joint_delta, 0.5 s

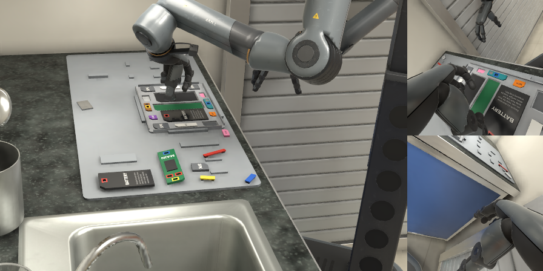R joints -40 35 -45 111 -45 -34 65, 231 -139 767, 0 0 -100, 98 17 0, 96, tips 17 -13 122, 29 106 123, 6 107 125, -18 107 121. L joints -6 30 -11 112 62 -87 -67, 397 217 863, -4 3 -100, -4 100 3, 28, tips 18 -16 108, 27 -77 109, 6 -44 75, -13 -40 66. Torso joints 781. Camera -100 1579 1546, 26 -84 -48, -94 -32 5

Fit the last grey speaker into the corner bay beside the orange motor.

R500500500501500499500500t500500500i500500500m500500500r500500500 L236390661645327686740500t500500500i500500500m500500500r500500500
